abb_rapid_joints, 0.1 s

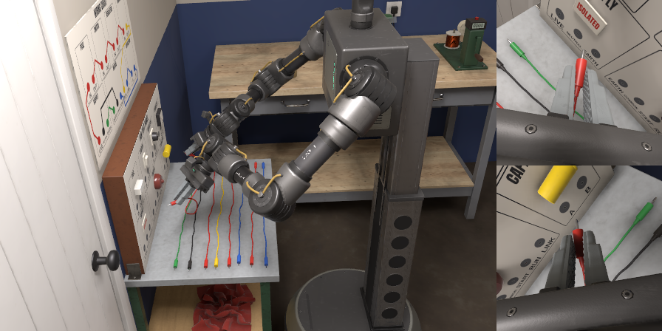R joints 42 27 -72 97 -2 -82 -66, 617 -189 139, 71 -23 -67, -56 -76 -34, 11. L joints 43 18 -63 94 -17 -94 -69, 621 149 170, 66 31 -68, 55 -82 17, 11. Torso joints 877. Base. Camera 358 1449 1128, 2 -84 -54, -100 0 -5
T_ROB_R: MoveAbsJ [42.3,27.4,-71.9,96.9,-2.0,-82.0,-65.7], vmax, fine, tool0;
T_ROB_R: g_MoveTo 10.7;
T_ROB_L: MoveAbsJ [42.6,18.3,-62.7,94.4,-17.1,-93.6,-69.0], vmax, fine, tool0;
T_ROB_L: g_MoveTo 10.6;
Set_torso [877.3];
Set_base [0.0,0.0,0.0];

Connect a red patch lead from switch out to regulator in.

T_ROB_R: MoveAbsJ [41.1,29.3,-69.7,103.0,-1.7,-77.2,-69.2], vmax, fine, tool0;
T_ROB_R: g_MoveTo 0.0;
T_ROB_L: MoveAbsJ [41.6,21.2,-61.8,101.7,-17.5,-88.0,-69.0], vmax, fine, tool0;
T_ROB_L: g_MoveTo 0.0;
